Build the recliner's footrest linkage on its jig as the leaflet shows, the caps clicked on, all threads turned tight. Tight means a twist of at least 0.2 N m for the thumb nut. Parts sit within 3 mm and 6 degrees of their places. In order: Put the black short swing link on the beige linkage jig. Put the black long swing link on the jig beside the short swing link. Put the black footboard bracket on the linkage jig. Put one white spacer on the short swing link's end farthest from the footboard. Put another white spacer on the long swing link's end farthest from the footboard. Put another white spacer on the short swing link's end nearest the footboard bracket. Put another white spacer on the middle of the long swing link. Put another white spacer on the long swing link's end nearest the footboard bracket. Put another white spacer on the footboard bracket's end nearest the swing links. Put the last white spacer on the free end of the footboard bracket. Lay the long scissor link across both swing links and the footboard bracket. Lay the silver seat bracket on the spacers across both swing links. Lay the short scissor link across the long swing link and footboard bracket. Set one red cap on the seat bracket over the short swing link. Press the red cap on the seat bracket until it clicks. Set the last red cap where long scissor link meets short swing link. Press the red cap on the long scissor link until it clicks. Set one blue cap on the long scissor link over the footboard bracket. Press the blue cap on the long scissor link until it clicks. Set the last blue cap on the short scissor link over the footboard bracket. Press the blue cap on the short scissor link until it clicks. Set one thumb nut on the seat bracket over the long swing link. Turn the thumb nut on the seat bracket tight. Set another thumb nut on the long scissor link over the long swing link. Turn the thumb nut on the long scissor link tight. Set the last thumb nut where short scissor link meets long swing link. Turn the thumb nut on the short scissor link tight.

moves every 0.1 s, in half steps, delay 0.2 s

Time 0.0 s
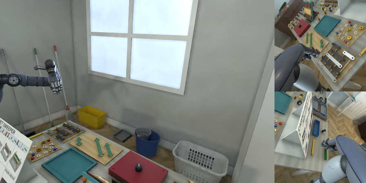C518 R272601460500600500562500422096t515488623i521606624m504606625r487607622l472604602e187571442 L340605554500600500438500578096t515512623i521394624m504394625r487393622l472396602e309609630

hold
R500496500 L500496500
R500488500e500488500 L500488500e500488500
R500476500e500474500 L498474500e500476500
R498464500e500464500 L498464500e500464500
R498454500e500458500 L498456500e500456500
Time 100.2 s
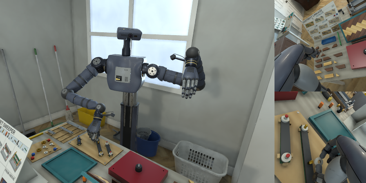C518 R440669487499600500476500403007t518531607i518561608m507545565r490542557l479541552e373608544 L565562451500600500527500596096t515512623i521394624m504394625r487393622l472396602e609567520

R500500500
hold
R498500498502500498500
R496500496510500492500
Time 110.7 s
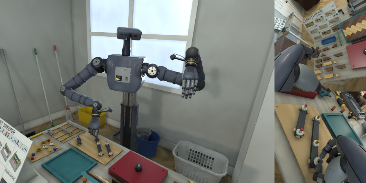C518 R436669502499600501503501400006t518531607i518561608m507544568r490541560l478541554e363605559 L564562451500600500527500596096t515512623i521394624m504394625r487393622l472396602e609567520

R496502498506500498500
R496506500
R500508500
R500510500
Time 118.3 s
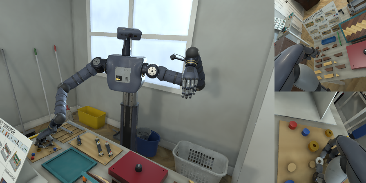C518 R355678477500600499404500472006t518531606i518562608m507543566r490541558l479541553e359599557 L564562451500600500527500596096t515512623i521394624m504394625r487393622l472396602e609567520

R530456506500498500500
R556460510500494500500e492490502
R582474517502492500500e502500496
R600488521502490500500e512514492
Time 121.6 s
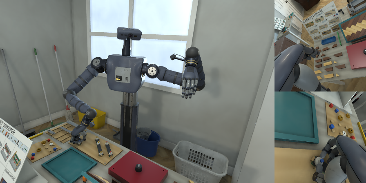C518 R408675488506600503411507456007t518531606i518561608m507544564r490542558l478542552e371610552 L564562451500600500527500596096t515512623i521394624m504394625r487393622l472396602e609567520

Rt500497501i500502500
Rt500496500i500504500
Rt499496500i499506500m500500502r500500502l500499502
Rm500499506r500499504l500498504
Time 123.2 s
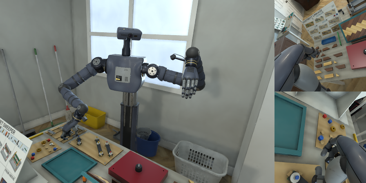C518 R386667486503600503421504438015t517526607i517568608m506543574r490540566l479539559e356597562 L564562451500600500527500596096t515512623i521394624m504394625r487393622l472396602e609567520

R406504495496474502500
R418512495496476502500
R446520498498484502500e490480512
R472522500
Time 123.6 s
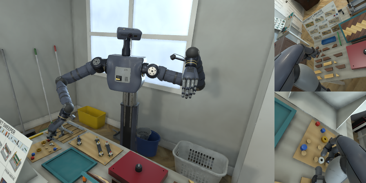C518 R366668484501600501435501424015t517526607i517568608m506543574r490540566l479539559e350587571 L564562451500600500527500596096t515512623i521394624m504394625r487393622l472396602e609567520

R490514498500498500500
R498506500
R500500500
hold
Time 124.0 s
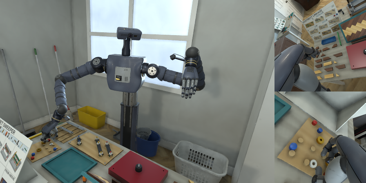C518 R362671484500600501438501422015t517526607i517568608m506543574r490540566l479539559e349587571 L564562451500600500527500596096t515512623i521394624m504394625r487393622l472396602e609567520

R500502500498500500500
R500510500
R500518500
R500528502
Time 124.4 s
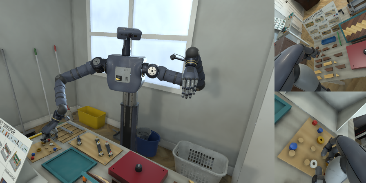C518 R362672484500600500438500422015t517526607i517568608m506543574r490540566l479539559e349587571 L564562451500600500527500596096t515512623i521394624m504394625r487393622l472396602e609567520

R500534502
R500528500498500502500
R500518500
hold
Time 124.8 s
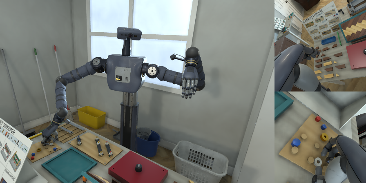C518 R362679484500600499438499421015t517526607i517568608m506543574r490540566l479539559e351591570 L564562451500600500527500596096t515512623i521394624m504394625r487393622l472396602e609567520

R500502500
Rt501504500i501496500
Rt501505500i501495500
hold
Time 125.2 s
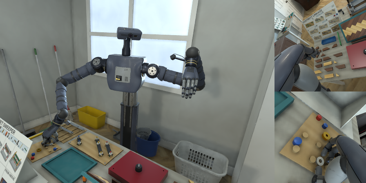C518 R362679484500600499438499422014t517527607i517568607m506543574r490540566l479539559e351591570 L564562451500600500527500596096t515512623i521394624m504394625r487393622l472396602e609567520

Ri500495500
Ri500495500
Rt500498499i500499499
Rt500501498i500498498m500500498r500500498l500500498
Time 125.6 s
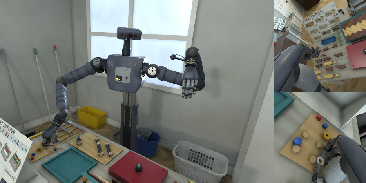C518 R362679484500600499438499422008t517530607i518562608m506543574r490540566l479539559e351591570 L564562451500600500527500596096t515512623i521394624m504394625r487393622l472396602e609567520

Rm500500497r500500497
Rt500504499i500497499m500500497l501500497
Rm500500497r500500497
Rm500500497r500500497l501501498
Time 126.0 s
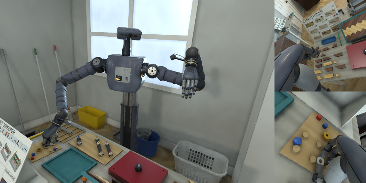C518 R362679484500600499438499422007t517531605i518562607m506543571r490540563l479539557e352591570 L564562451500600500527500596096t515512623i521394624m504394625r487393622l472396602e609567520

Ri501496500m500500497r500500497l500500498
Rm500500497r500500497l500500498
R498500500m500500497r500501498l500500498
R500494500
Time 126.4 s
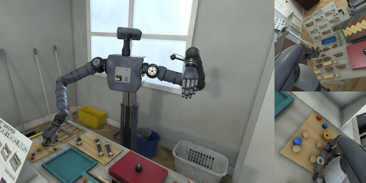C518 R362679484500600499438499422006t517531606i518562608m506543568r491540560l479540554e351591570 L564562451500600500527500596096t515512623i521394624m504394625r487393622l472396602e609567520

R500486500i500496498m500501498r499501499l500501499
R500480500
R500474502
R510464504r500501499l500501499
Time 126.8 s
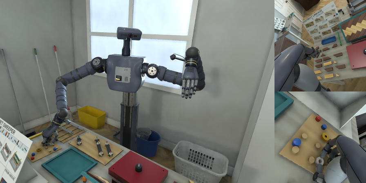C518 R362677484500600499438499422007t517531606i518562608m506544565r490541558l479541553e351590570 L564562451500600500527500596096t515512623i521394624m504394625r487393622l472396602e609567520

R520458508
R544464518
R570474527
R584486535e504510498
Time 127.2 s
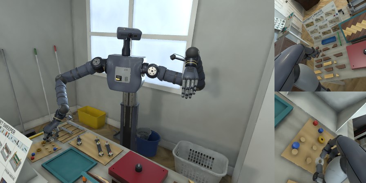C518 R367669486500600499438499422007t517531606i518562608m506544565r490542558l478542552e349587572 L564562451500600500527500596096t515512623i521394624m504394625r487393622l472396602e609567520

R590496537e508518492
R592500537
R592502537
R582504533
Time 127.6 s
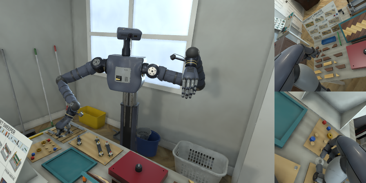C518 R386667494499600499438499422007t517531606i518562608m506544565r490542557l478542552e351591572 L564562451500600500527500596096t515512623i521394624m504394625r487393622l472396602e609567520

R570504529
R548510520
R530514512
R514510506
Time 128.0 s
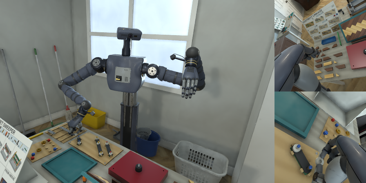C518 R402668501499600499438499422007t517531606i518562608m506544565r490542557l478542552e356599570 L564562451500600500527500596096t515512623i521394624m504394625r487393622l472396602e609567520

hold
hold
hold
R500504498502500498500
R500506498
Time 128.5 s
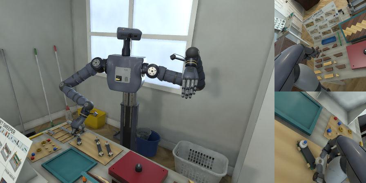C518 R403669501500600499438499422007t517531606i518562608m506544565r490542557l478542552e357600570 L564562451500600500527500596096t515512623i521394624m504394625r487393622l472396602e609567520

R500508498
R500508500
R500508500
R500512500
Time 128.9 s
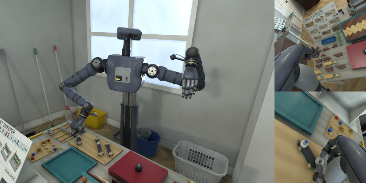C518 R403671501500600500438500422007t517531606i518562608m506544565r490542557l478542552e357601569 L564562451500600500527500596096t515512623i521394624m504394625r487393622l472396602e609567520

R500514500e502502494
R500516500e502500494
R500514500
R500512500
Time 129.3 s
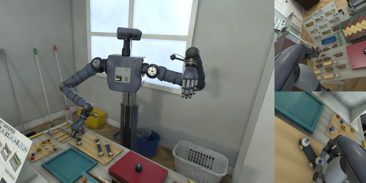C518 R403674501500600500438500422007t517531606i518562608m506544565r490542557l478542552e358601569 L564562451500600500527500596096t515512623i521394624m504394625r487393622l472396602e609567520

hold
hold
hold
Rt500501499i500498499
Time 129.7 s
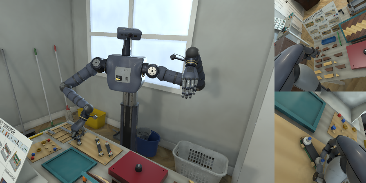C518 R403675501501600500438500422007t517531606i518562608m506544565r490542557l478542552e358602569 L564562451500600500527500596096t515512623i521394624m504394625r487393622l472396602e609567520

Rt500500499i500499500
Rt500498500i500502500
Rt500497500i500503500
Rt500496501i500504500
Rt499496500i499504500m500499503r500500502l500499502
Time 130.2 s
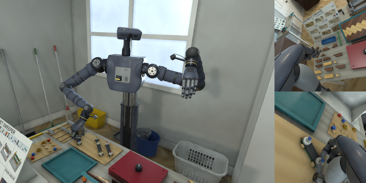C518 R403675501500600500438500422009t517530606i518563608m506544565r490542557l478542552e358602569 L564562451500600500527500596096t515512623i521394624m504394625r487393622l472396602e609567520

Rt500497500i499503500m500500506r500497503l500498504
Rt500499500m500500506r500499506l500500503
R500494500m500500506l501499504
R500484500r500501503l501499504
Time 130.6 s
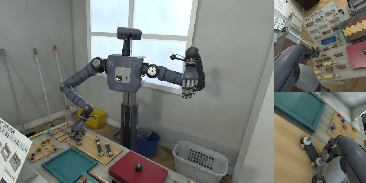C518 R403675501500600500438500422015t517526606i517568608m506544570r490540561l478540555e358602569 L564562451500600500527500596096t515512623i521394624m504394625r487393622l472396602e609567520

R500470500r500500502
R500456500m500500501r500500502
R500452500
R500460500r500500501
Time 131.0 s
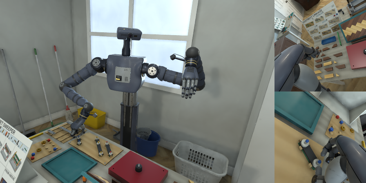C518 R403669501500600500438500422015t517526607i517568608m506543573r490540565l479539559e357600569 L564562451500600500527500596096t515512623i521394624m504394625r487393622l472396602e609567520

R500474500
R500488500
hold
hold
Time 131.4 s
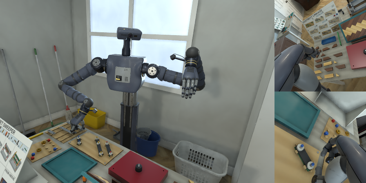C518 R403663501500600500438500422015t517526607i517568608m506543574r490540566l479539559e355598569 L564562451500600500527500596096t515512623i521394624m504394625r487393622l472396602e609567520

hold
Rt501498504i500504506m500500505
Rt501488513i500515515m499505523
Rt500475517i503528516m499528544
Rt498468512i505529509m500552543
Rt499476503i503519501m501551525
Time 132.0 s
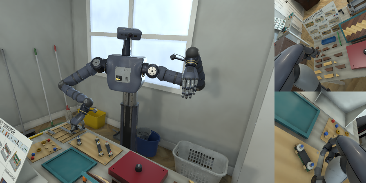C518 R403663501500600500438500422039t518513620i517585623m505549600r490540566l479539559e355598569 L564562451500600500527500596096t515512623i521394624m504394625r487393622l472396602e609567520

Rt498488499i504506500m501536507
Rt499495498i503504499m501517500
hold
hold
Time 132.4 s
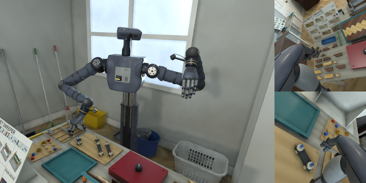C518 R403663501500600500438500422096t516489624i523605625m506604626r490540566l479539559e355598569 L564562451500600500527500596096t515512623i521394624m504394625r487393622l472396602e609567520

R498498504t499512501i500492500m500491500
R496496510t500518502i500489500m500488500
R492496518t500517501i500489500m500488500
R488496524t500514500i501490500m500488500
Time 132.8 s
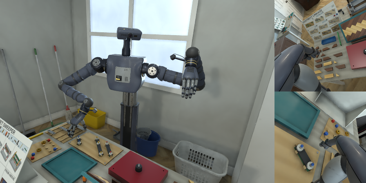C518 R403662501500600500438500422090t515495624i523598626m506601625r490540566l479539559e355597570 L564562451500600500527500596096t515512623i521394624m504394625r487393622l472396602e609567520

R484498532500498500500t500512500i500488500m500488500
R482502538t500513500i500489500m500488500
R480502544500498500500t500511500i500489500m500488500
R476502548500496500500t500509500i500488500m500488500
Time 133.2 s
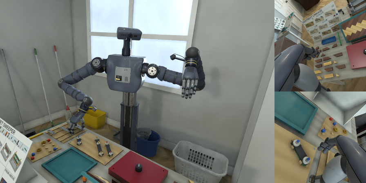C518 R400662507500600500439500421055t515513624i524583626m506585625r490540566l479539559e352593576 L564562451500600500527500596096t515512623i521394624m504394625r487393622l472396602e609567520

R476502552t500508500i500488500m500488500
R476502552500496500500t500502499i500497499m500498499
R474502552500496500500t501515496i499493498m500493497r500500498l500500498
R474502552500496500500t500500499i500498500m500499500r500500501l500500501
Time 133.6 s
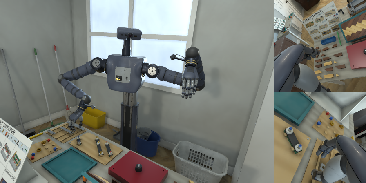C518 R394662519500600500441500419029t515525624i524569625m506570625r490540566l479539559e348585585 L564562451500600500527500596096t515512623i521394624m504394625r487393622l472396602e609567520

R476502552502496500500t501511498i499492499m500493499r500500499l500500499
R474502552502496500500t499495502i501501501m500500502r500500501l500500501
R474502552500496500500t500504500i500498500m500498500r500500499
R476502550500496500500t499494502i501503501m500501501r500500501
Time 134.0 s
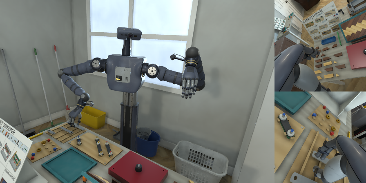C518 R389663529500600500443501418017t516533622i523564624m506566624r490540565l478539559e346574593 L564562451500600500527500596096t515512623i521394624m504394625r487393622l472396602e609567520

R480504546500496500500
R482504540
R484506532i500501500
R486506524500498500500
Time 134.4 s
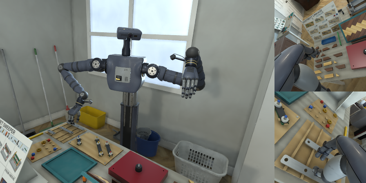C518 R384664541500600500446500416023t515528624i524566625m506566625r490540566l478539559e345565598 L564562451500600500527500596096t515512623i521394624m504394625r487393622l472396602e609567520

R492508516
R496508510
hold
R498502502
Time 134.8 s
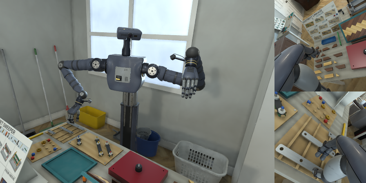C518 R382665544500600500446500416024t515527624i524567625m506566625r490540566l478539559e345563599 L564562451500600500527500596096t515512623i521394624m504394625r487393622l472396602e609567520

hold
R500500500
hold
R502510500
R502520500
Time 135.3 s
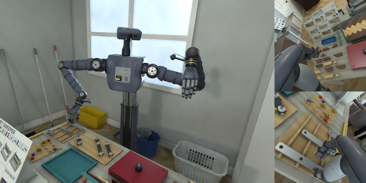C518 R381665545500600500446500416024t515527624i524567625m506566625r490540566l478539559e345563599 L564562451500600500527500596096t515512623i521394624m504394625r487393622l472396602e609567520

R500530502
R500534502
R500528500
R500518500
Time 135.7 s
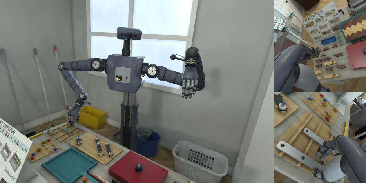C518 R382671545500600500446500416024t515527624i524567625m506566625r490540566l478539559e345568598 L564562451500600500527500596096t515512623i521394624m504394625r487393622l472396602e609567520

R500508500
R500502500
hold
Rt500506500i500495500m500495500
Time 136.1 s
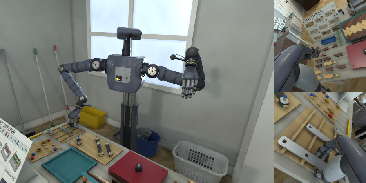C518 R382674545500600500446500416024t515527624i524567625m506566625r490540566l478539559e346570598 L564562451500600500527500596096t515512623i521394624m504394625r487393622l472396602e609567520

hold
Ri500495500m500495500
R500500500t501503499i500499499m500499499
Rt501508497i499497498m500497498r500500498l501500499
Rt501513496i499495498m500495497r500500497l501500497
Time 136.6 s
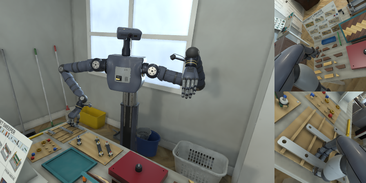C518 R382674545500600500446500416019t515530625i524564625m506564625r490540566l479539559e346570598 L564562451500600500527500596096t515512623i521394624m504394625r487393622l472396602e609567520

hold
Rt501511497r500500497l501500497
Rr500500497
Rl501500498
Rr500500497l500500498
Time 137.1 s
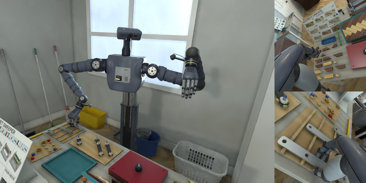C518 R382674545500600500446500416018t515531624i524564625m507564625r490540562l479539556e346570598 L564562451500600500527500596096t515512623i521394624m504394625r487393622l472396602e609567520

R500492500
R500478500r500501497l500500498
R502464496
R508454490500498500500
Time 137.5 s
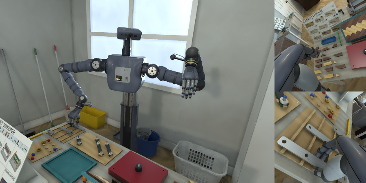C518 R382671545500600500446500416018t515531624i524564625m507564625r491540558l479539553e345569598 L564562451500600500527500596096t515512623i521394624m504394625r487393622l472396602e609567520

R524454474500492500500r499501499l500501499
R542466454500486500500
R556480436500482500500e502546472
R565492426500478500500r500501499l500501499e504562458
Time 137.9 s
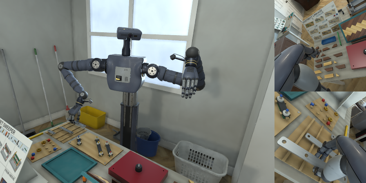C518 R388663538500600500453500412018t515531624i524564625m507564625r490541557l479540552e345567598 L564562451500600500527500596096t515512623i521394624m504394625r487393622l472396602e609567520

R567498422500476500500
R567500424500476500500
R569498425498478500500
R569498423498478500500
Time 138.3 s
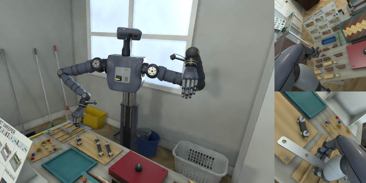C518 R403662521500600500469500405018t515531624i524564625m507564625r490542556l478541551e347581587 L564562451500600500527500596096t515512623i521394624m504394625r487393622l472396602e609567520

R569500423500476500500
R567500422500476500500e529548424
R567498422498478500500e531540420
R567498424498478500500e535534422
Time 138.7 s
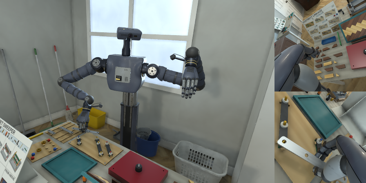C518 R416663506500600500484500401018t515531624i524564625m507564625r490542556l478541551e353595572 L564562451500600500527500596096t515512623i521394624m504394625r487393622l472396602e609567520

R563502430500478500500
R554506440500482500500
R540512456498488498500
R520518476498494498500
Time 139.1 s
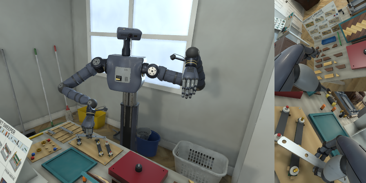C518 R430664491499600500500500400018t515531624i524564625m507564625r490542556l478541551e361601556 L564562451500600500527500596096t515512623i521394624m504394625r487393622l472396602e609567520

R506516492
R500508500500500500500
R500500502
hold
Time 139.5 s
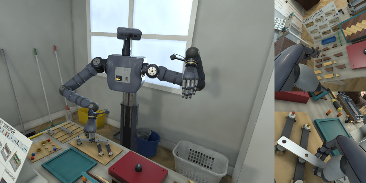C518 R433667487500600500503500400018t515531624i524564625m507564625r490542556l478541551e364604554 L564562451500600500527500596096t515512623i521394624m504394625r487393622l472396602e609567520

hold
R498500500500500498500
R498500500500500496500
R498502500
hold
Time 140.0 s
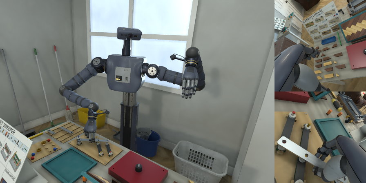C518 R433667487501600500503500400018t515531624i524564625m507564625r490542556l478541551e363603554 L564562451500600500527500596096t515512623i521394624m504394625r487393622l472396602e609567520

R500504500
R500504500
R500504500
R500502500
